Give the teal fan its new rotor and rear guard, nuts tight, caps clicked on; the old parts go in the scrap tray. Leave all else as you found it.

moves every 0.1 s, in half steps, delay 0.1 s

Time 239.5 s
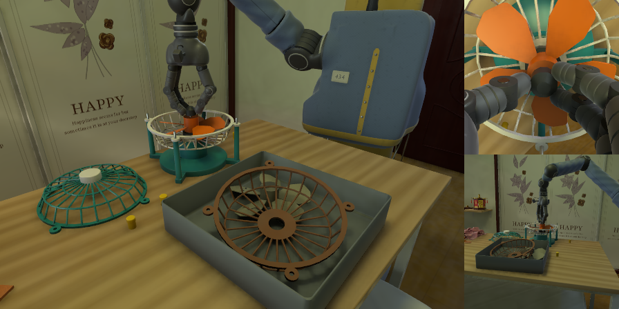C526 R472554440500600500404500528019t500478676i515519678m485520678e469440548

R502498499498600501500t500513496i500490497m500491497
R503496500500602500500t500514495i500490497m500490497
R500496500500602500500e482524497
R500496500500600500500
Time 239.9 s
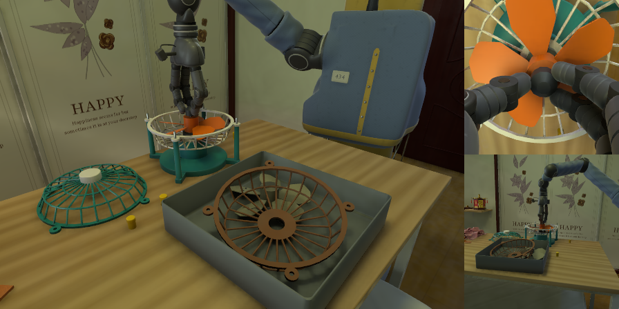C526 R472554440500600499446500584019t500478676i515519678m485520678e466444548

R501496502500600500500e485520497
R501496502500602500500
R501496502500602500500
R501496502500600500500e486522498
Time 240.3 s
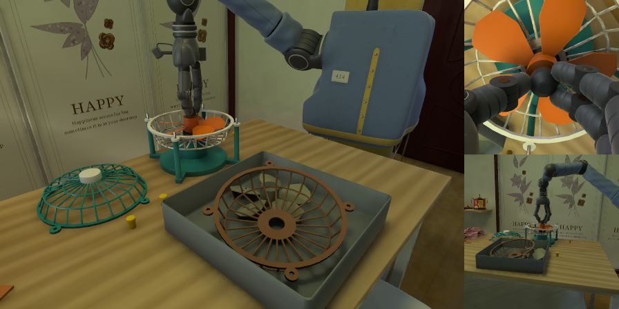C526 R471554440500600500516500599019t500478676i515519678m485520678e463448548

R503496503500600500500
R504496502500602500500e489518499
R503496503500602500500
R504496502500600500500
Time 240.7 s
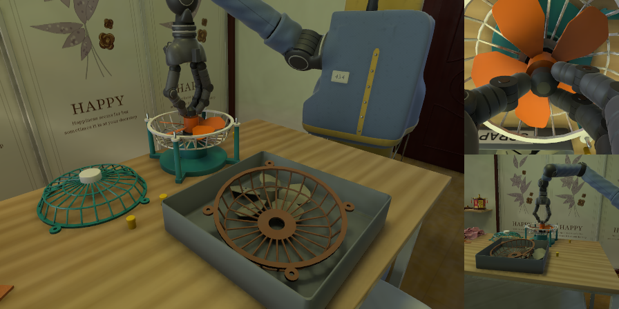C526 R471554440500600499577500563019t500478676i515519678m485520678e460452548

R504496502500600500500e487520497
R504496502500602500500
R504496502500602500500e490516498
R504496502500600500500
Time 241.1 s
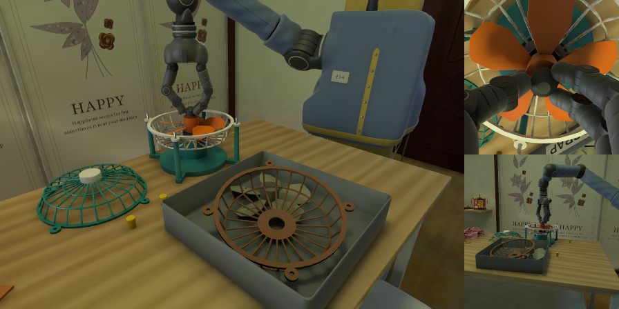C526 R471554440500600499600500496019t500478676i515519678m485520678e458455548

R504496502500598500500
R504496502500596500500e490516498
R506496501500594500500e503494500
R506496501500594500500e510484500
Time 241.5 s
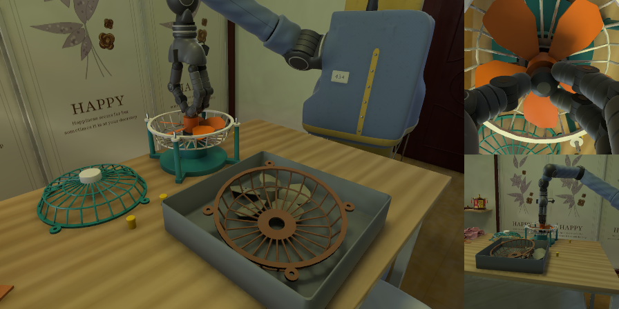C526 R471554441500600500574500432019t500478676i515519678m485520678e456458548

R506496501500594500500
R506496501500596500500e494510499
R504496499500598500500
R504496499498598501500
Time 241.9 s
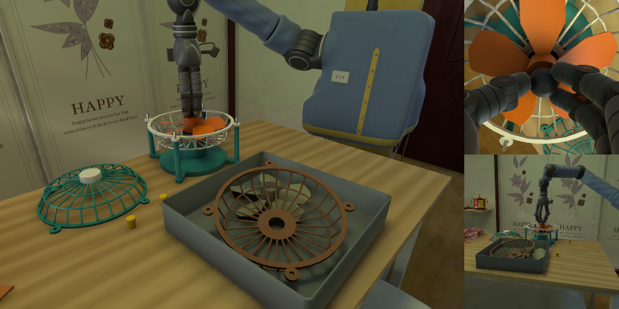C526 R471554441500600500514500401019t500478676i515519678m485520678e457457548

R504496499498596501500e500500500
R504498499500594500500e511482501
R504496499500586500500e520468499
R504496499500574500500t500513495i500491497m500491497e522464502
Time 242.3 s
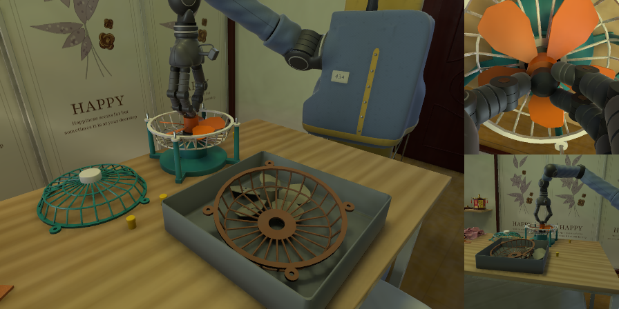C526 R472554441500600500448500414019t500478676i515519678m485520678e458456548

R504496499500548500500t500506498i500496499m500496499
R503496500500522500500t500499500i500501500m500501500
Rt500498500i500502500m500501500
R503496500t500497500i500503500m500503500
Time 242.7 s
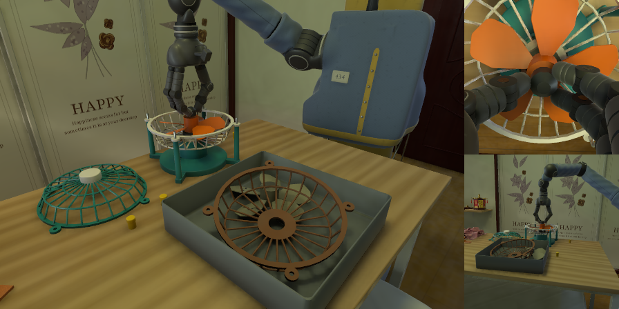C526 R472554441500600500426500433021t500477676i515520678m485521678e461451548

Rt500497500i500504500m500504500
Rt500497500
R503498500498498501500t500499500i500503500
R501498502498480501500t500499500i500502500e503496503
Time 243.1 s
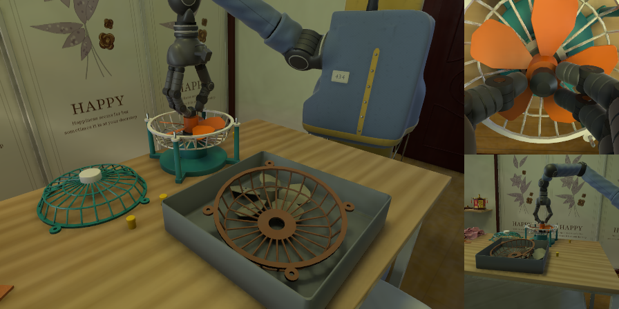C526 R472554440500600500426500433029t500473676i515524678m485525678e461451548

R501498502500452500500i500502500m500501500
R504498502500426500500
R503498500500410500500e508488501
R501498502500402500500
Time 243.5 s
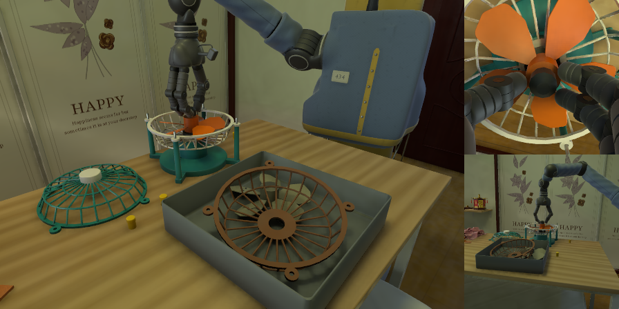C526 R472554441500600499457499410031t500473676i515526678m485526678e462450549

R501496502501400502500e512482498
R501496502501398502500
R501496502500400500500e514482499
R503498500500400500500
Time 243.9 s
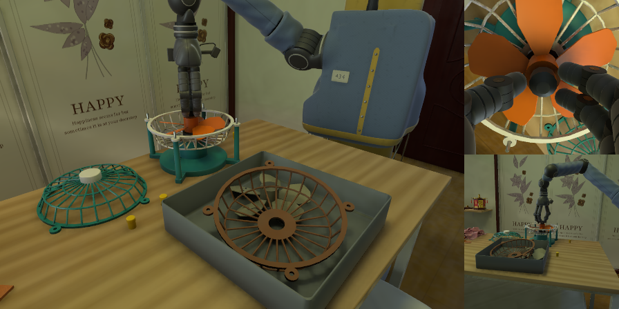C526 R471554441499600500527500404031t500473676i515526678m485526678e464446549

R501496502500400500500e516482497
R502496499500398500500
R502498499500398500500e515482496
R502498499500400500500
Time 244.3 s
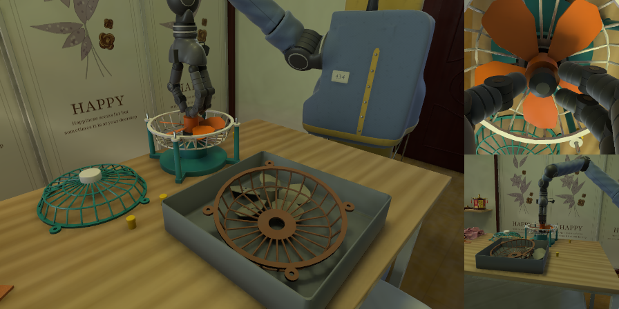C526 R471554441500600499584500446031t500473676i515526678m485526678e468441549

R500496500501400502500e517480496
R502496499501400502500
R504496499500400500500e519480495
R504496499500398500500
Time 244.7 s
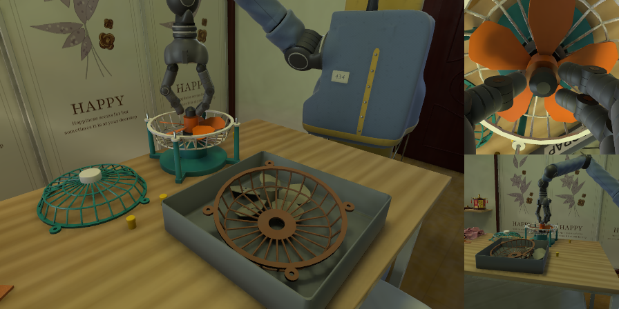C526 R471554440500600500599500515031t500473676i515526678m485526678e472437547

R503496500500396500500e522478495
R503498500500396500500
R504496499500398500500
R504496499498398501500e503496497
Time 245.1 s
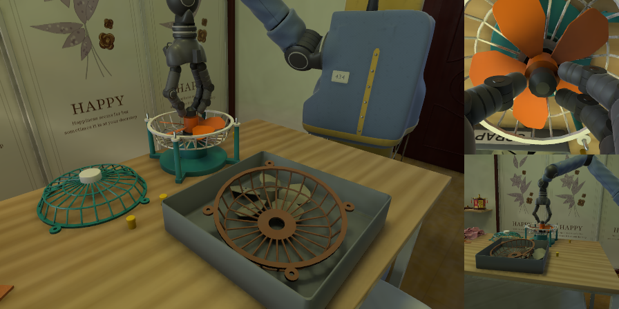C526 R471554440500600500562500578031t500473676i515526678m485526678e477432546

R503498500500398500500e496504498
R503498500500400500500e493506498
R504498499500400500500e496504498
R506496501500400500500e496504498
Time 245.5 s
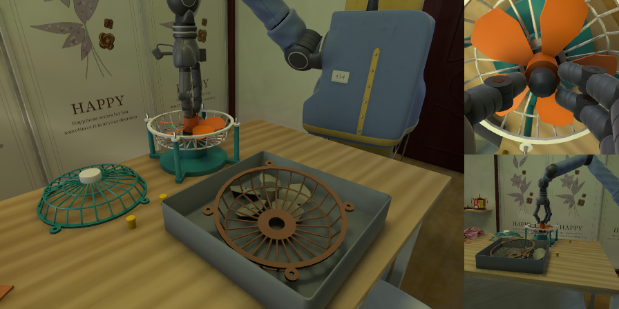C526 R471554440500600500494500600031t500473676i515526678m485526678e478431546

R504496502500398500500t500502500i500497500m500497500e496504498
R504496502500398500500t500505500i500494500m500495500e497504500
R504498502500400500500m500495500e496504498
R506498501500406500500t500505500i500494500m500495500e487514500
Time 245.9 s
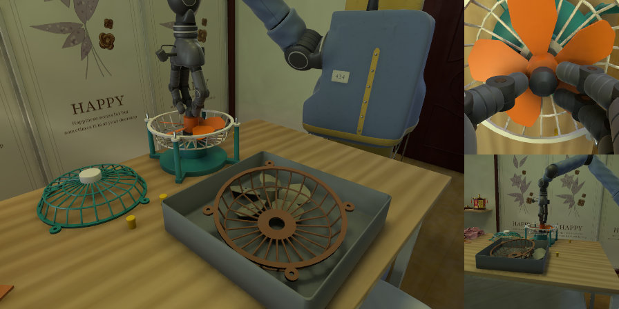C526 R472554440500600500429500570025t500476677i515523678m485523678e478431546

R503496500500418500500t500499500i500494500m500495500e467534504
R501498502500440500500t500502499i500497499m500498499e463540504
R503498500500470500500t500508497i500493497m500494498
Rt500515494i500490495m500491496e501500494
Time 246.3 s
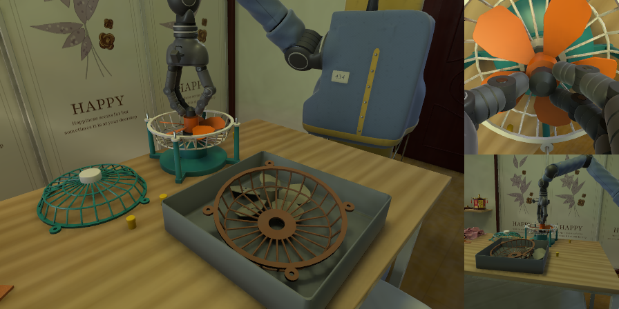C526 R472554440500600499403500526021t500476677i515520679m485520678e474435548

R504496499t500517494i500489496m500490497
R503496500500514500500i500488496m500489496
R502496499500538500500
R502496499500564500500t500514495
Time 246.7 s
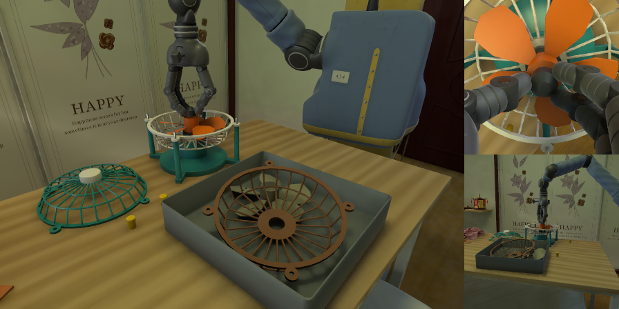C526 R472554440500600500405500531019t500479676i515520678m485520678e474435547

R502496499498584501500e480522501
R500496500498596501500
R500496500500602500500
R500496500500602500500e479524499
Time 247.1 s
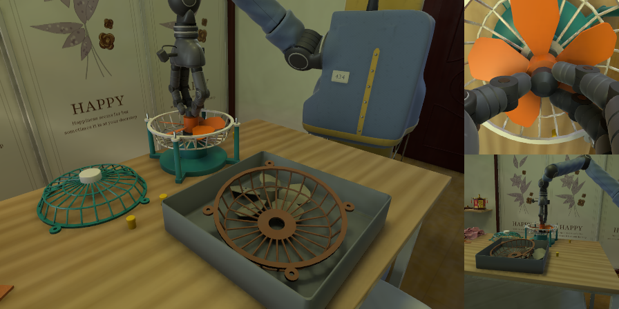C526 R472554440500600499440500580019t500478676i515519678m485520678e470439548

R500496500500600500500
R501496502500600500500
R501496502500602500500e483524501
R501496502500602500500
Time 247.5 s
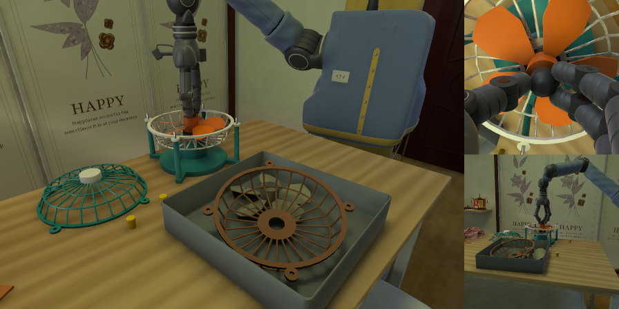C526 R471554440500600500509500600019t500478676i515519678m485519678e466444548

R501496502500600503500
R501496502500600500500e484520500
R503496503500602500500
R503496503500602500500
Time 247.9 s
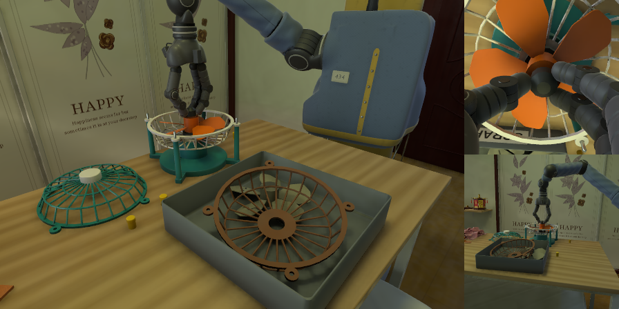C526 R471554440500600499573500568019t500478676i515519678m485520678e463448548

R503496503500600500500e486522498
R503496503500600500500
R504496502500600500500e489518499
R504496502500602500500
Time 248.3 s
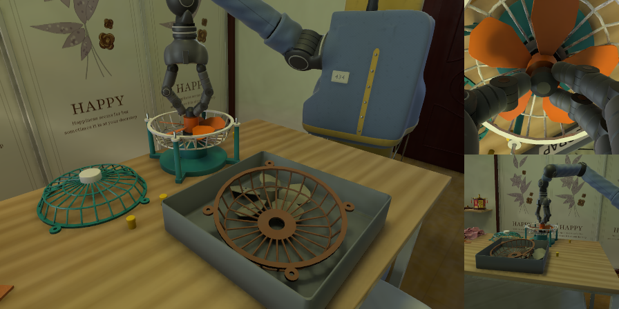C526 R471554440500600499600500503019t500478676i515519678m485519678e461452548

R504496502500602500500
R504496502500600500500e489518499
R504496502500600500500
R506496501500602500500e490514498
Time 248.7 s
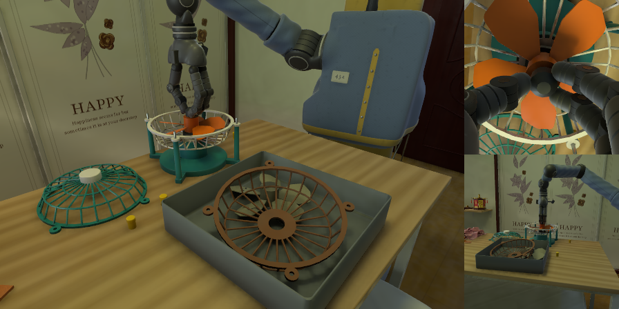C526 R471554441500600500577500436019t500478676i515519678m485520678e458455549

R506496501500602500500
R506496501500598500500
R506496501500594500500e492516499
R506496501500594500500e506490501
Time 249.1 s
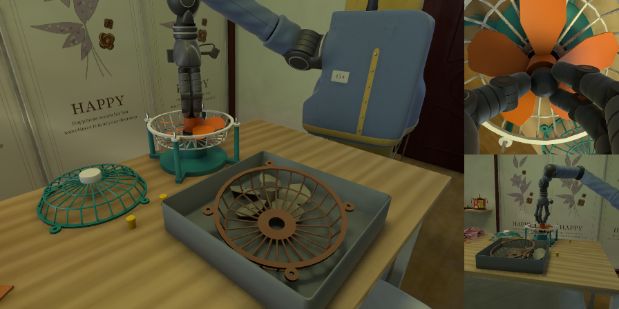C526 R471555441500600500515500401019t500478676i515519678m485519678e456458548

R506496501500594500500e510484500
R504496499498592501500
R504496499498586501500e506492501
R504496499500576500500i500489496e518470501
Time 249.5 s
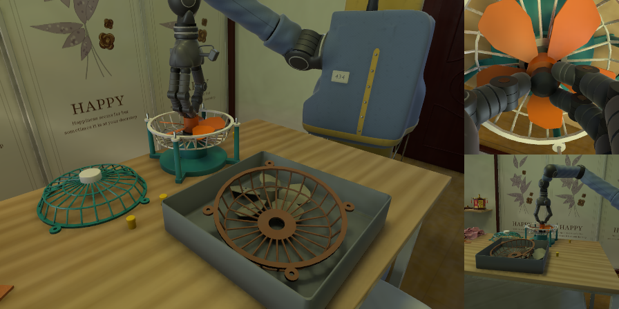C526 R472555441499600500451499413019t500478676i515519678m485519678e457457548

R504496499500552500500t500507497i500495498m500495498e517474499
R504494499500526500500t500499500i500501500m500501500
Rt500498500i500502500m500502500
Rt500497500i500503500m500502500
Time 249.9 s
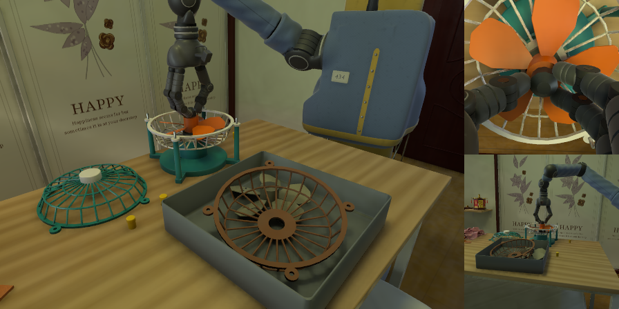C526 R472554441500600500426500433021t500477676i515521678m485521678e460452548

Rt500497500i500504500m500503500
Rt500497500m500503500
Rt500499500
R501498502500482500500t500499500i500502500m500502500
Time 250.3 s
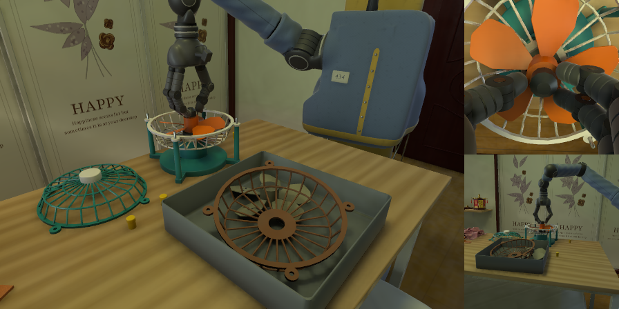C526 R472554440500600500426500433028t500473676i515524678m485524678e460452548

R501498502500458500500
R501498502500432500500e514478502
R501498502500412500500e521468504
R504496502500402500500
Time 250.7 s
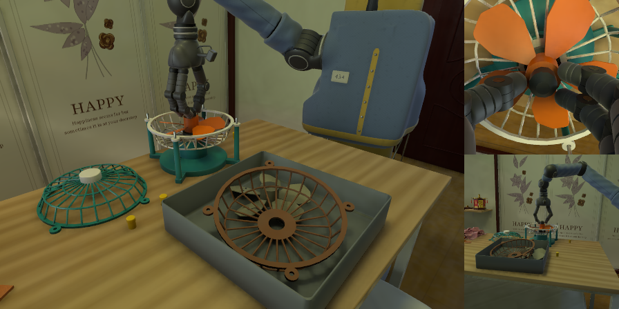C526 R472555441500600500454500411030t500473677i515526678m485526678e462450548

R504498502500400500500e511486501
R500498500500400500500
R500496500500400500500e513482500
R501496502500400500500
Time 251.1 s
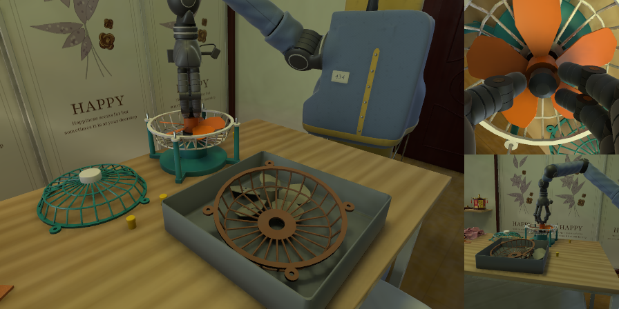C526 R472555441500600500524500403030t500473677i515526678m485526678e465445549

R503496500500398500500e514480499
R501498502500400500500
R502496499498400501500e517480496
R502496499498400501500
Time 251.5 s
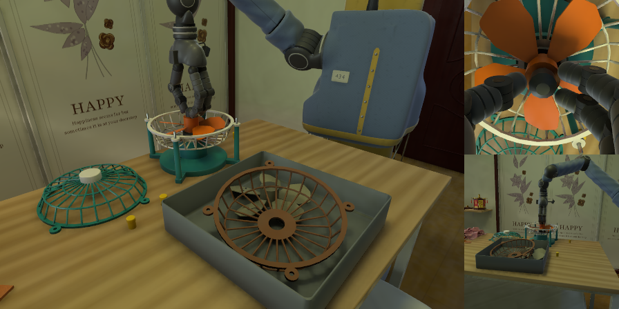C526 R471555441500600500582500443030t500473677i515526678m485526678e468441548

R502496499500398500500e519480492
R502498499500400500500
R502496499500400500500e521480494
R503496500500400500500
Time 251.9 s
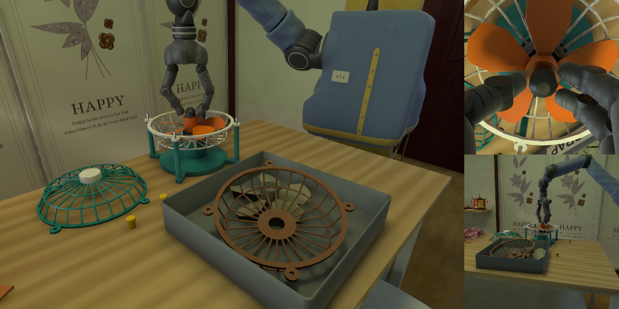C526 R471555440500600500599500513030t500473677i515526678m485526678e473436548

R504496499500400503500
R504498499498400501500
R504496499500398500500e506494495
R503496500500398500500e501500494
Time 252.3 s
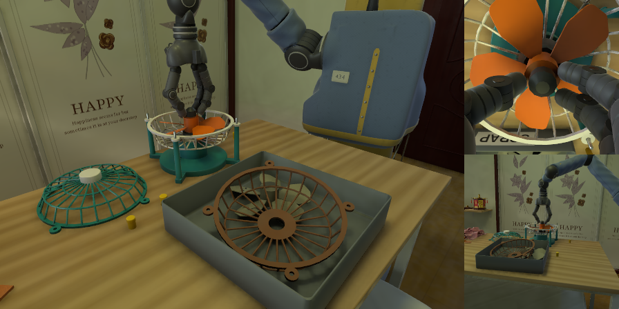C526 R471554440500600499566501575030t500473677i515526678m485526678e477432547

R503498500500400500500e497504497
R503498500500400500500e497504497
R504498499500400500500e496504495
R504496499500400500500e496504495
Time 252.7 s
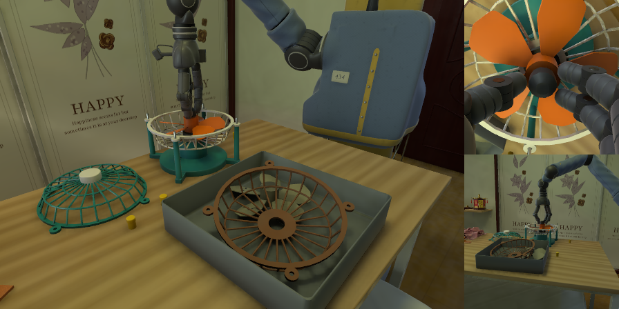C526 R471555440500600500499500600030t500473677i515526678m485526678e478431546

R506496501500400500500e496504498
R504496502500400500500e497504500
R504498502500400500500t500505500i500494500m500495500e496504498
R504498502500398500500e496504498
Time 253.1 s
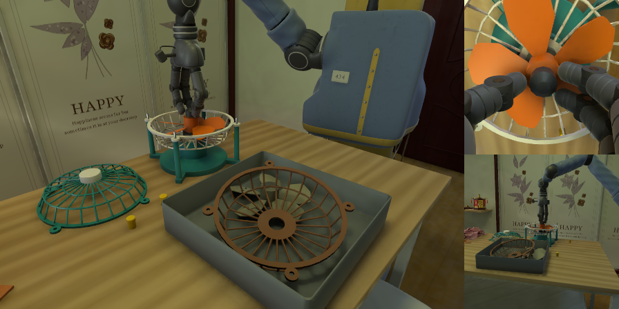C526 R472554440500600500433500574030t500473676i515526678m485526678e478431546

R506498501500402500500t500505500i500494500m500495500e492508499
R504496502500414500500t500499500i500494500m500495500e474526503
R503496500500432500500t500505498i500495498m500496498e457544507
R503498500500460500500t500517493i500485494m500487495e458544505
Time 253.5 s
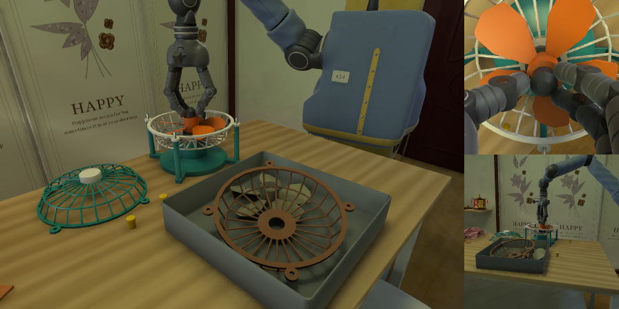C526 R472554440500600500402500518022t500476677i515521679m485521679e476433547

R503498500500484500500t500529487i500477490m500479491e473532501
Rt500531484i500476489m500477490
R504496499500506500500t500531485
R502496499498526501500i500476489
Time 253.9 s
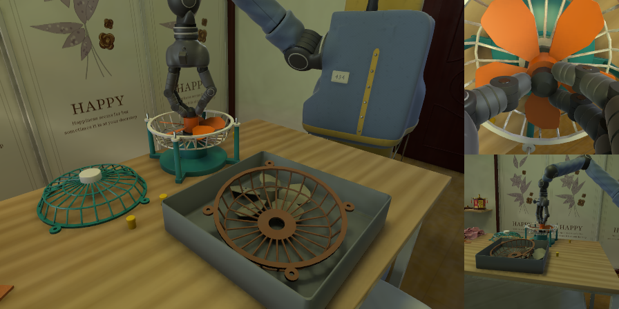C526 R472555440500600500400500506017t500479676i515519678m485519677e471439548

R502494499498550501500
R502494499500576500500
R502496499500594500500
R502496499500602500500e480522498
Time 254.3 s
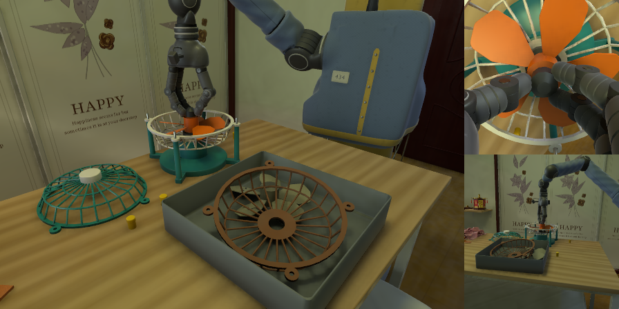C526 R472555440500600500411500545017t500479676i515519678m485519677e468441548

R500494500500606500500
R500494500500604500500
R500496500500600500500e483524501
R500496500498600501500
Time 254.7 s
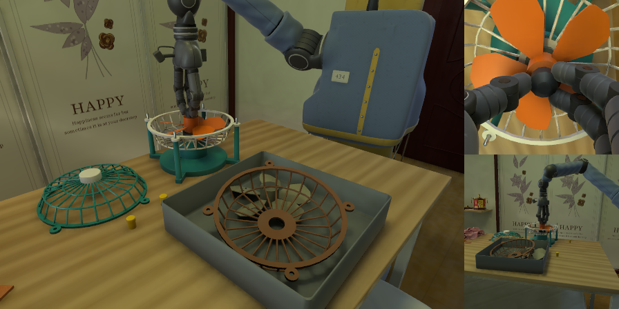C526 R472555440500600500465500594017t500479676i515519678m485519677e465446548

R501494502498600501500
R500494503500600500500e484522503
R500496503500600500500
R501494502500600500500e487518500
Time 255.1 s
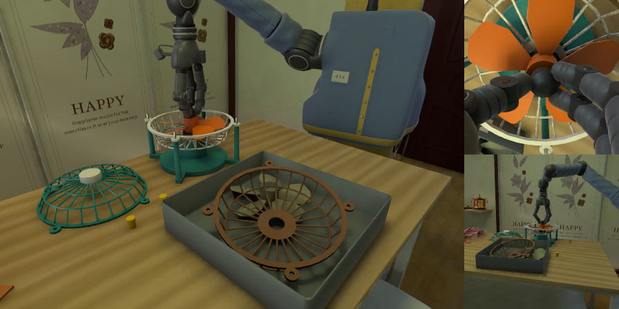C526 R471555440500600500535500593017t500479676i515519678m485519677e462450548

R503494503498600501500
R503496503498596501500e491512502
R503498503500584500500e506492501
R503502503500566500500e509488498
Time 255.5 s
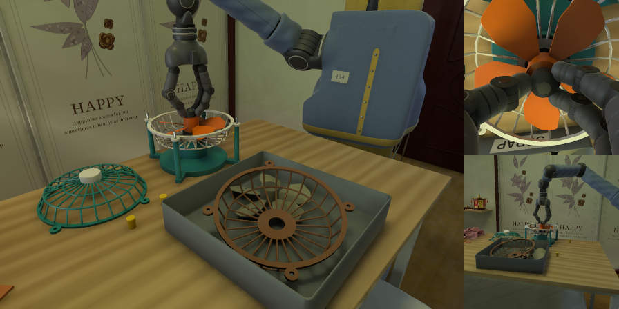C526 R471555440500600499587501549017t500479676i515519678m485519677e460453548

R503502503500538500500
hold
hold
hold
